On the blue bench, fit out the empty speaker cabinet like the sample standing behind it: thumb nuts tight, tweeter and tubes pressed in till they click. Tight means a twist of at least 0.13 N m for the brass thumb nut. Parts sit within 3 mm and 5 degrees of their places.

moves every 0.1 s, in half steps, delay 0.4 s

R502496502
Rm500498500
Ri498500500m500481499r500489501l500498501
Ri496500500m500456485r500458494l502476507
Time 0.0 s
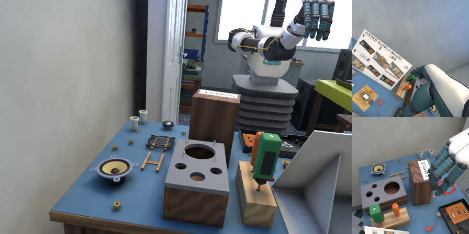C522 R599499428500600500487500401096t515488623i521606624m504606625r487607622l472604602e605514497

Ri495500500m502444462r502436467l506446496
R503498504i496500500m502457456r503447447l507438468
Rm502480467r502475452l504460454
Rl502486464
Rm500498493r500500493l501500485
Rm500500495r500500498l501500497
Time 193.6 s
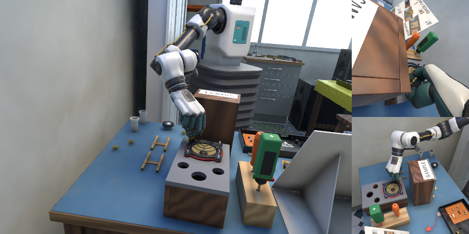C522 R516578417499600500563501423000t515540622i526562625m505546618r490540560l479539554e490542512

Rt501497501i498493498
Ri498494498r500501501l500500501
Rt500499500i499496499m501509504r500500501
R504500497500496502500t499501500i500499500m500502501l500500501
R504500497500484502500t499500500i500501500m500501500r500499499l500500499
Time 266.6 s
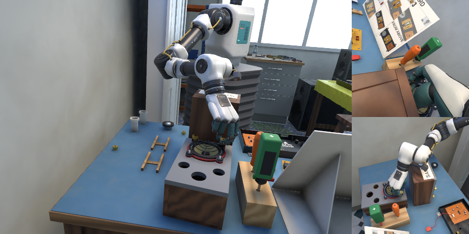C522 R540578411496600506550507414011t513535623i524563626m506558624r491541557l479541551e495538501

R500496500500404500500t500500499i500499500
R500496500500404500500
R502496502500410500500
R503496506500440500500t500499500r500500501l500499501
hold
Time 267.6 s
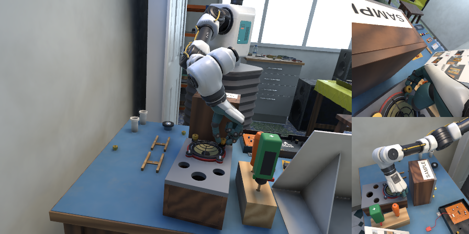C522 R541578410493600499598507520015t514533623i524563625m506561624r491541558l478540552e521530482

R501496504500502500500
R501496504500512500500m500502501
R498496502498544500500t502509497i499495498m500494498r500501501l500500501
R496496503498576500500t503521491i498489496m499488495r500500497l500500497
R497496505500594500500t503521491
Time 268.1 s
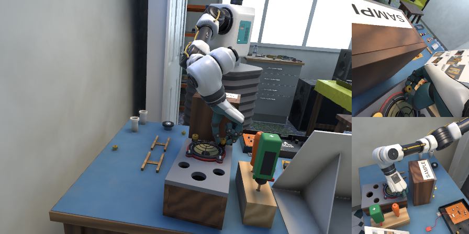C522 R541578410493600499598507520015t514533624i524562626m506563625r491540562l479539556e521530482

R501494506500598498500t503519493i498486496m499491497r500500497
R503494504500598498500i498486495r500500497l501501498
R505494503498596500500i497486495m500492497r500500497l501501498
R503494504500594500500t504516494i497490496m500494497l501501498
R503494504500592500500t504511496i498493497m501496498r500500497l500500498
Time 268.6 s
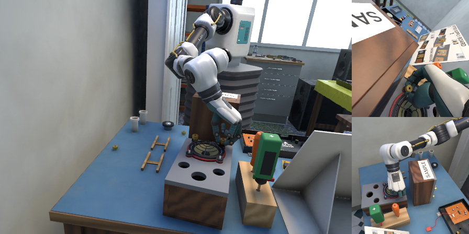C522 R540578410493600502596508472008t513537623i524561625m506559624r490540563l479539557e507534490

R502494502500570498500t505508498i499494498m500498499l500500498
Rt504506498i499495498r500501497l500500498
Rm500498499l500501498
hold
Rt504508498i498494498r499501499
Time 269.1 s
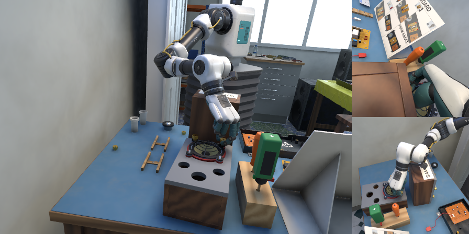C522 R541578411496600506549507413008t513536623i524559625m506559624r490540559l479540554e495537500

Rt504511497i498493498m500497499l500501499
Rt504513496i498492497m500496498r499501499
Rr500502499
R504494501t504511496
Ri498492498
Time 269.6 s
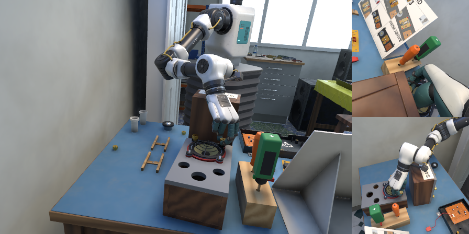C522 R541578411497600506542507410009t514535624i524560625m506559624r490541557l479541552e496539501

hold
Rt504513496
hold
Rt503508498i499495498m500498499
Rt501502500i500499500m500499500
R503494504500488500500t500498500i500502500m500502500
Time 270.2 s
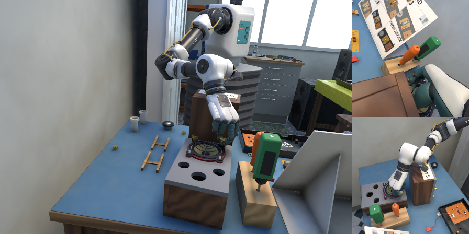C522 R541578411497600506542507410009t514535624i523559625m506559624r490543556l478542551e496539501

R503496504500456502500t500497500i500503500m500503500
R500496502500426502500
R500496502500410500500
R500496502500406498500i500501500
R500498502500406500500t501500500i500502500r500498502l500499502
R500498500500404500500t501499500m500501501r500497504l500499503
R500496500500404500500m500502501r500498507l501498506
R502496502500404500500r500499504
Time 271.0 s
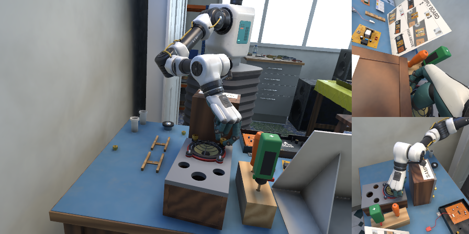C522 R541577411494600505574508433016t513531624i523562625m506562624r490543556l478542551e497535498

R503496506498428500500l500500503
R503496506500460500500t500499501r500500502l500500502
Rl500500502
Rr500500502l501499502
Rr500500502
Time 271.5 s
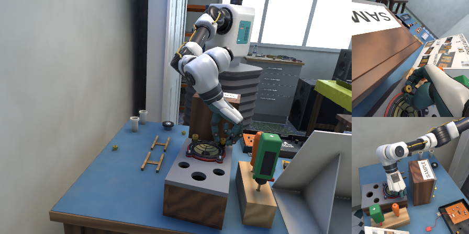C522 R540578410493600500600507503018t515531624i523564625m506563625r490540562l479540556e515532485

Rr500500502
Rt500499500
R499498506t501498500
hold
hold
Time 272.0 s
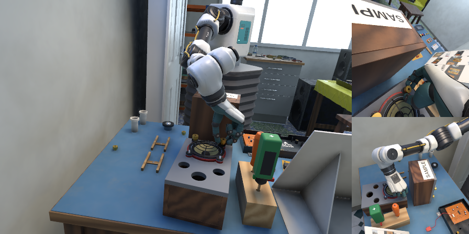C522 R541577410494600499598506521018t515531624i523564625m506563625r490540564l479539559e522529481

hold
R499498504498502500500t501500500i500497500m500498500
R499498504498510500500t501504499i500497499m500498499
R499498504498540500500t502519494i499490497m500491497r500500498l500500499
R498496502500574500500t504534484i497483493m499484492r500500497l500500497
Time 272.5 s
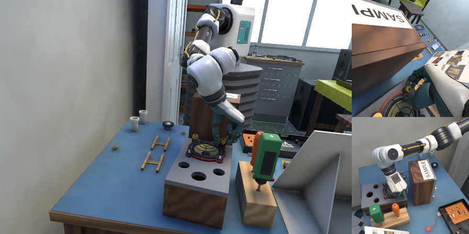C522 R541578410493600499598507520018t515531624i523564625m506563625r490540566l479539559e521530482

R499494504500592500500t505538480i497480492m499482491
R501494506500596498500t506537478i496478490m499483490r500500497
R503494506500594498500t507534481i496477490m500487494r500500497l501501498
R505494505498594498500t507530484i497480492m501491496l501501498
R504494501498594500500t504524489i503481494m503497500r500500497l501501498
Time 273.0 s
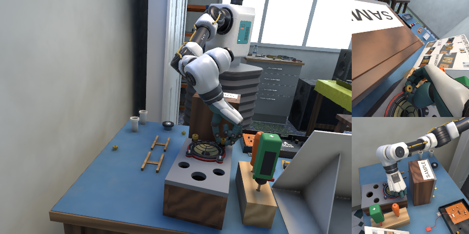C522 R540578410492600501599508489007t514537622i523562625m505558623r490540564l479539557e513533487

R505494503498592500500t499518493i504484496m502503502l500500498
R507494503500576500500t499516494i500485496r500501497l500500498
R507494503500544500500t499513495i498488496m500501500l500500498
Rt501508497i498491497m501501500r500501498l500501498
Rt502505499i499493498m501502501
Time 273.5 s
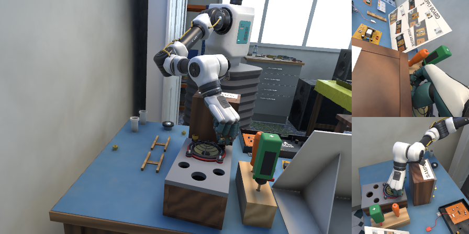C522 R540578411495600505564507423005t517538622i523563625m505553622r490540560l479540554e495535499

Rt503503499i499495498m501503501r499501499
Rt502503500i499496499m500502501
R505496503500496500500t500502499i499499499m500501500r500501500
R505496503500490500500t499500500i500501500r501499501
R505496503500462500500t499498499i500503500m500503500
R504496501500432500500
R504496501502412500500
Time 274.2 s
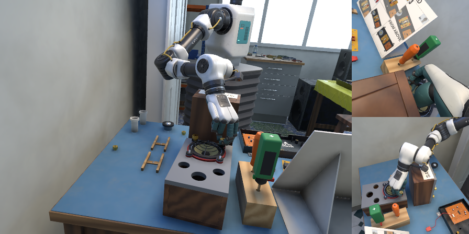C522 R540578411497600506541507409009t514536623i524562625m506557624r490542557l478541551e496539501

R502496502502406500500i500499500
R502496502500406500500i500499500
R502496502500404500500
R503498504500404500500m500501500
R501496504500402500500
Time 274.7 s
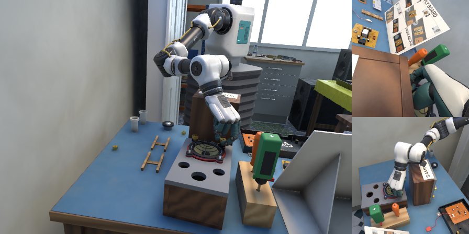C522 R540578411494600505571507430014t513534623i524565626m505560624r491541557l479541551e496535498

R501496504500422500500
R503494506500456500500
hold
hold
R499496504500500500500m500499500
